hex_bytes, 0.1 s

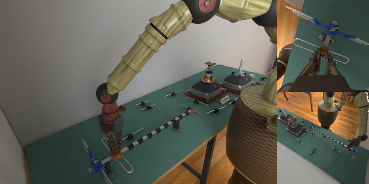R -133 558 532, -1 100 0, -88 -1 47, 15. Base. Camera 1432, -2 47 88, 100 5 0

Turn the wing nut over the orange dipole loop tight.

8008008008077FD824ED8800800800
